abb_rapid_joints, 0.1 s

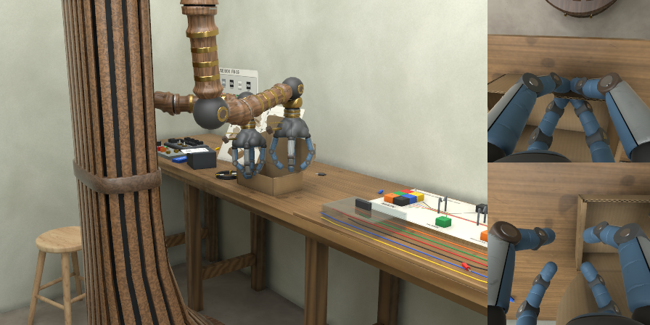R joints -79 3 62 100 -3 -101 -35, 523 -83 116, 0 0 -100, 63 78 1, 62, tips 0 -40 179, 41 0 179, 0 41 179, -40 0 178. L joints -83 -15 51 101 22 -88 -9, 441 72 55, -6 -18 -98, -75 65 -7, 3, tips 0 15 177, 12 3 175, 0 -8 178, -10 1 178. Torso joints 628. Base. Camera -645 -1663 594, 51 83 -23, 85 -52 -1
T_ROB_R: MoveAbsJ [-79.1,3.2,62.1,99.5,-2.7,-100.7,-34.8], vmax, fine, tool0;
T_ROB_R: g_MoveTo 61.9;
T_ROB_R: Set_thumb [0.0,-40.3,178.6];
T_ROB_R: Set_index [40.6,0.1,179.3];
T_ROB_R: Set_middle [0.1,41.2,179.0];
T_ROB_R: Set_ring [-40.3,-0.1,178.4];
T_ROB_L: MoveAbsJ [-82.6,-15.0,51.4,100.5,21.8,-88.2,-8.9], vmax, fine, tool0;
T_ROB_L: g_MoveTo 3.5;
T_ROB_L: Set_thumb [0.0,14.6,177.2];
T_ROB_L: Set_index [11.8,3.2,175.0];
T_ROB_L: Set_middle [-0.2,-8.5,177.6];
T_ROB_L: Set_ring [-9.6,1.2,178.0];
Set_torso [628.4];
Set_base [0.0,0.0,0.0];

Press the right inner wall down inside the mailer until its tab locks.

T_ROB_R: MoveAbsJ [-78.5,-0.2,61.4,105.6,3.4,-101.3,-43.5], vmax, fine, tool0;
T_ROB_R: g_MoveTo 52.9;
T_ROB_R: Set_thumb [0.0,-36.4,178.6];
T_ROB_R: Set_index [34.4,0.2,179.3];
T_ROB_R: Set_middle [0.1,36.0,178.9];
T_ROB_R: Set_ring [-36.9,-0.1,178.9];
T_ROB_L: MoveAbsJ [-82.7,-14.8,51.4,99.8,22.0,-87.8,-9.3], vmax, fine, tool0;
T_ROB_L: g_MoveTo 0.0;
T_ROB_L: Set_thumb [0.0,14.1,176.8];
T_ROB_L: Set_index [10.8,3.2,174.6];
T_ROB_L: Set_middle [-0.2,-7.1,176.6];
T_ROB_L: Set_ring [-8.1,1.2,177.0];
Set_base [0.0,-0.1,0.0];
